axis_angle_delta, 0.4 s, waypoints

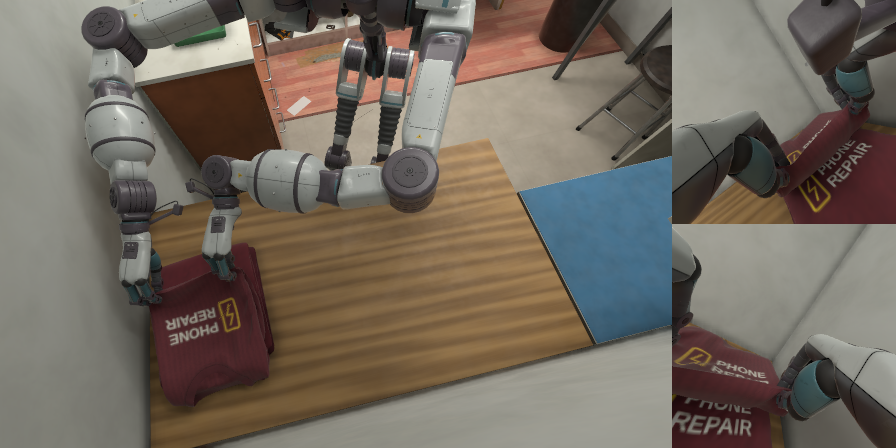R 904 -329 940, 40 12 -91, 88 23 42, 0, tips 21 50 152, 28 72 154, 6 70 153. L 795 -177 940, 40 12 -91, -87 -25 -41, 1, tips 16 -49 152, 25 -70 154, 6 -71 155. Base. Camera 947 209 1801, -37 -16 -92, -28 96 -5

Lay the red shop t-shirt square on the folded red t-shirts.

right position: -2.9 -2.1 -3.0; rotation: 0.37 -0.93 -0.08 1.0; thumb: 0.5 3.1 -1.5; index: 0.1 -2.4 -1.1; middle: 0.0 -1.0 -0.5
left position: -3.0 -2.1 -3.0; rotation: 0.31 -0.90 0.31 1.1; gripper: 0.1; thumb: 1.0 -3.3 -1.5; index: 0.4 2.4 -1.1; middle: 0.1 1.3 -0.6
base: 0.0 0.0 0.0
